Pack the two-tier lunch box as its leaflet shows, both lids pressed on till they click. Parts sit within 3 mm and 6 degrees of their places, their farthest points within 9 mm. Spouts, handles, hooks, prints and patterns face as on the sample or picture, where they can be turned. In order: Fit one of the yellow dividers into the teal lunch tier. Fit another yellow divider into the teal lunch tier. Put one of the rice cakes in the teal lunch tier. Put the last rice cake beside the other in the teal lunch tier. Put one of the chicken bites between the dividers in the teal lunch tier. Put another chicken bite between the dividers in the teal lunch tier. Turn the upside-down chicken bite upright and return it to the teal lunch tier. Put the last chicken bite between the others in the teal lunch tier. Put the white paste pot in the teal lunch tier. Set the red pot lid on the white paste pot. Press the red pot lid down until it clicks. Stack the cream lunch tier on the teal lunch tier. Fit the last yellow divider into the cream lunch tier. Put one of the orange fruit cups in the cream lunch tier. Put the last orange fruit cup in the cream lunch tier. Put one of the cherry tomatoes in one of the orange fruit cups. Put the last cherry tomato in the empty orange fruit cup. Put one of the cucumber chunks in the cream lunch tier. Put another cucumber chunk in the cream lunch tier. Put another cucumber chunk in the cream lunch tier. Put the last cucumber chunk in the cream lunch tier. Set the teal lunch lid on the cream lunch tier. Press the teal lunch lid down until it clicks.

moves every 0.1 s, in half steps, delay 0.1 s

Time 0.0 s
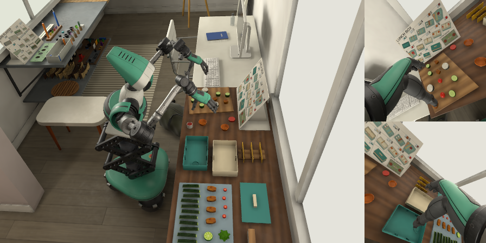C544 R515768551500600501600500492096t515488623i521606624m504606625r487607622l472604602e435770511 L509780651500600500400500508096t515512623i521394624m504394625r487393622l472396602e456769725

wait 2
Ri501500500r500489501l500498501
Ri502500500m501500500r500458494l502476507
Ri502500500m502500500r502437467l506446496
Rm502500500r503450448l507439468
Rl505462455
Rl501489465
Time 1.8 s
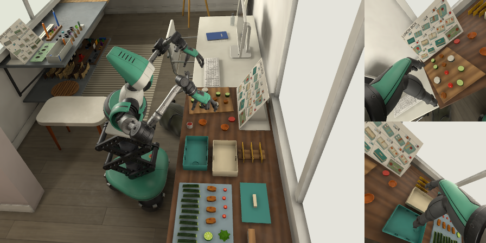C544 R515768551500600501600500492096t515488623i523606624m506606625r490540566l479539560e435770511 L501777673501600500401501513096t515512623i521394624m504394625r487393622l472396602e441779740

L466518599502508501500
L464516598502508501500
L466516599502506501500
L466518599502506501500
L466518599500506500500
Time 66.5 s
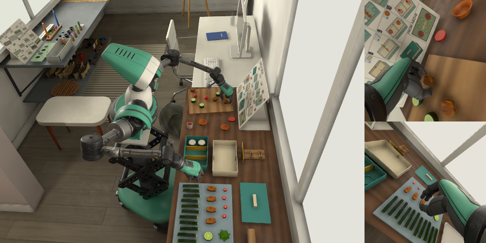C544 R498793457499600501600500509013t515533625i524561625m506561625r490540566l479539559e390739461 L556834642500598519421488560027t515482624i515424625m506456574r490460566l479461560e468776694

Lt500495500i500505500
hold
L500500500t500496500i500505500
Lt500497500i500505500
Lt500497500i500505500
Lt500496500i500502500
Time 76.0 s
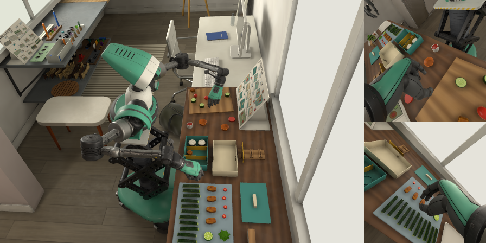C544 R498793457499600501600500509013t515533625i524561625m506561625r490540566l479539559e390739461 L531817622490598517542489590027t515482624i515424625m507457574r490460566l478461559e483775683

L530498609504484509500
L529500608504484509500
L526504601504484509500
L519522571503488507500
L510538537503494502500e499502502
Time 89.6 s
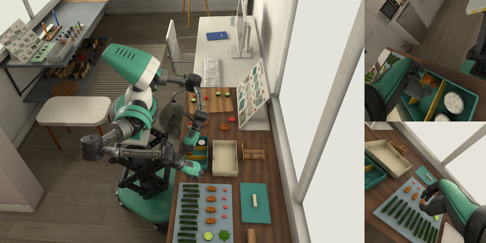C544 R498793457499600501600500509013t515533625i524561625m506561625r490540566l479539559e390739461 L491828530501600498564501577025t515481624i515426625m506456574r490460566l479461559e502785631

Lt500498500
Lt500495500i500504500
hold
L499498502t500496500i500504500
Lt500497500i500504500
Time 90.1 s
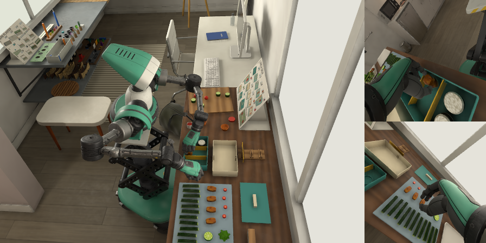C544 R498793457499600501600500509013t515533625i524561625m506561625r490540566l479539559e390739461 L491829530501600498564501577020t515477624i515429625m506456574r490460566l479461559e502785631

Lt500497500i500504500
Lt500497500i500504500
Lt500499500i500501500
Lt500497499i500503499m500500498r500500498l500500499
Lm500500497r500500497l500500497
L500500500t500496499i500505499m500500497
Lm500500497r500500497l501500498
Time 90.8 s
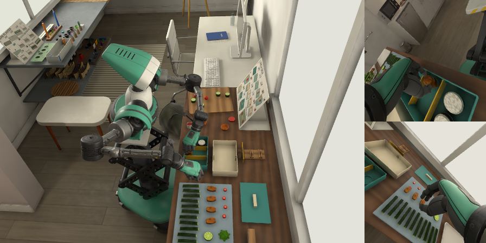C544 R498793457499600501600500509013t515533625i524561625m506561625r490540566l479539559e390739461 L491829530501600498564501577015t515474624i515432625m506456572r490460563l478461557e502785631

Lm500500497r500499498l501499498
hold
L502500501499492502500r500499499
L503498502499484502500i501503500
L503498502500486500500t500499500i500501500
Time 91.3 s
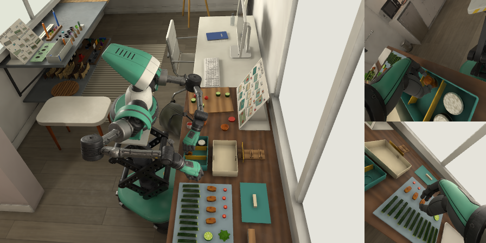C544 R498793457499600501600500509013t515533625i524561625m506561625r490540566l479539559e390739461 L492829530501600497561502579015t515474624i515433625m506456569r490459561l479460555e502785631

Lt500501500i500500499
L500500500500498500500i500499500
Lt500502500i500498500
hold
hold
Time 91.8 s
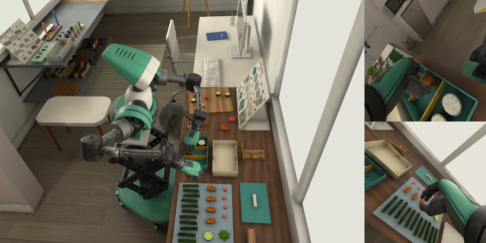C544 R498793457499600501600500509013t515533625i524561625m506561625r490540566l479539559e390739461 L492828530501600498557502582019t515477624i515430625m506456569r490459561l479460555e502785633

Li500498500m500500502r500500502l500500502
Lt501501500m500501503r500501503
Lm500501504
Lt500501500m500500502r500501503l500500502
Lm500500502r500500502
L499500502500510500500m500499502r500500502
L501500503499522502500l500501501
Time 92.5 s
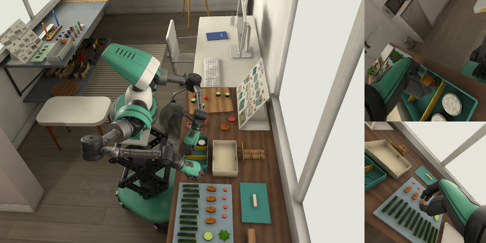C544 R498793457499600501600500509013t515533625i524561625m506561625r490540566l479539559e390739461 L492828530501600498557502582020t515477624i515428625m506457573r490460565l479460558e502785633

L501500503496528502500
L502502501497524501500
L500504500500516500500
hold
hold
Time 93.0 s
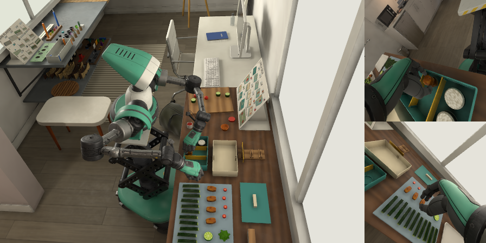C544 R498793457499600501600500509013t515533625i524561625m506561625r490540566l479539559e390739461 L492829530499600496571503570021t515478624i515428625m506456574r490460566l478461559e501786629

hold
Lt500497500i500504500
Lt500496500
Li500504500
Lt500501500i500501500
Lt500497499i500504499m500500498r500500499l501500499
Lm500500497r500500497l501500498
Li500504499m500500497l500500497
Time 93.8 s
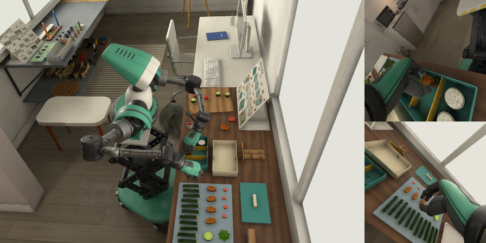C544 R498793457499600501600500509013t515533625i524561625m506561625r490540566l479539559e390739461 L492829530499600496572503570017t515475624i515431625m506456573r490460566l479461559e501786629

Lm500500497r500500497
L499500502m500500497
Lr500499498l500499499
L500500500
L503498499
L510492499
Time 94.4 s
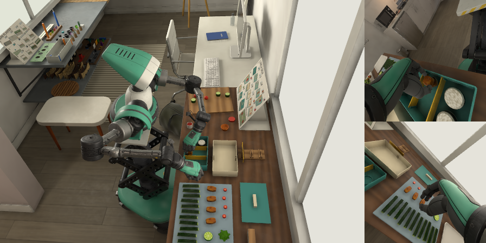C544 R498793457499600501600500509013t515533625i524561625m506561625r490540566l479539559e390739461 L492829530499600496572503570016t515475624i515432625m507456569r490459561l478460555e501786629

L522486499e503488495
L539490498499502502500e502488489
L552496497499504502500
L557498496500504500500
L554502496
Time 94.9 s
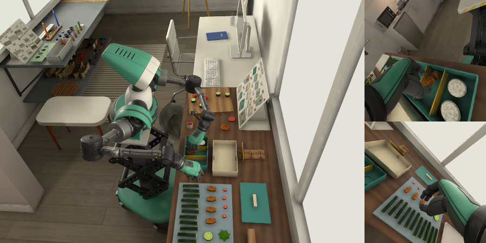C544 R498793457499600501600500509013t515533625i524561625m506561625r490540566l479539559e390739461 L501827530499600496573504568017t515475624i515432625m507456569r490459561l478460555e501784626

L544506497501502498500
L532510499498502499500
hold
L504502500
L500498500501500498500
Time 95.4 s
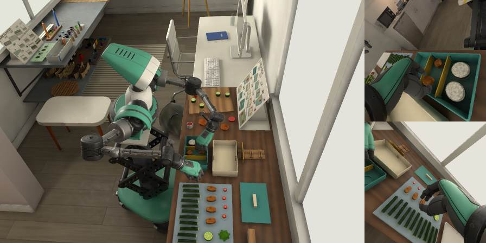C544 R498793457499600501600500509013t515533625i524561625m506561625r490540566l479539559e390739461 L509829529499600496574504567017t515475624i515432625m507456569r490459561l478460555e501785623

hold
hold
L499516502500496500500
L499530502500494500500
L497524501
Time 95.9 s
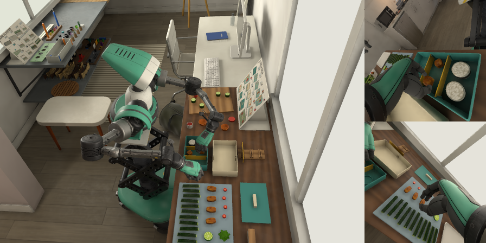C544 R498793457499600501600500509013t515533625i524561625m506561625r490540566l479539559e390739461 L509831529499600496573503568017t515475624i515432625m507456569r490459561l478460555e501786623

L498508499
hold
hold
L500502500
L502506501500498500500
L500508500
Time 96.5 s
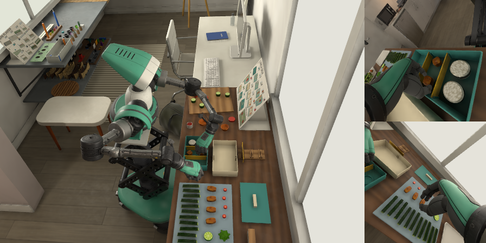C544 R498793457499600501600500509013t515533625i524561625m506561625r490540566l479539559e390739461 L509833529500600496572503569017t515475624i515432625m507456569r490459561l478460555e501787623

L500506500
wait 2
L500500500
hold
Li501502500
Lt500499500i500501500
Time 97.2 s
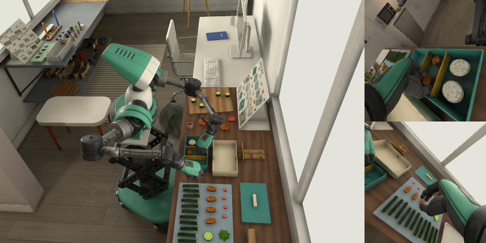C544 R498793457499600501600500509013t515533625i524561625m506561625r490540566l479539559e390739461 L510835529500600496572503570017t515475624i515432625m507456569r490459561l478460555e500787623

Lt500501500i499500500
Li499500500
hold
Lt500499500
hold
Lt500501500i501499500
Lt500501500
hold
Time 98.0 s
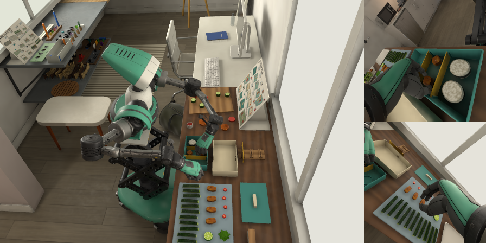C544 R498793457499600501600500509013t515533625i524561625m506561625r490540566l479539559e390739461 L509835529500600496572503570018t515476624i515431625m507456569r490459561l478460555e500787623

L500496500
L500494500
L500488500
L500482500e503486502
L499468502i499499500m500500502r500500502l500500501e506480502
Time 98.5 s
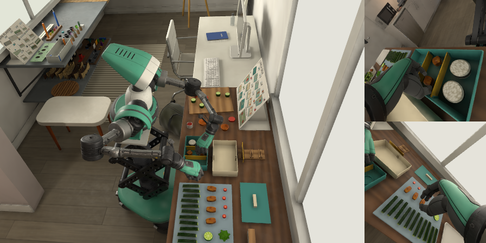C544 R498793457499600501600500509013t515533625i524561625m506561625r490540566l479539559e390739461 L510833529500600496572503570019t515477624i515430625m507456569r490459561l478460555e501786623

L496456502501502503500m500500504l500500502e506478499
L482460503506504513500t500501500i500499500m500501504
L467472500510506521500m500500502r500500502l500500502
L455488500515508528500m500500502
L451498502517510530500r500500502
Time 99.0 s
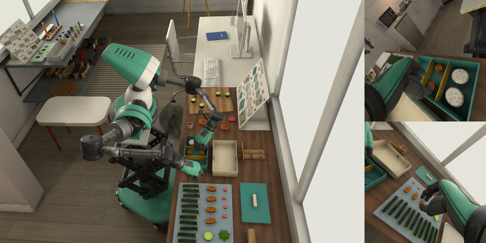C544 R498793457499600501600500509013t515533625i524561625m506561625r490540566l479539559e390739461 L506825530492600500573506568020t515478624i515429625m507457573r490459563l478460557e501783622

L450504504519510531500l500501501e493502467
L453508503517510530500l501501501e494494468
L468520501512506519500l501501501
L484530499505502510500r500501501
L494524501502500504500
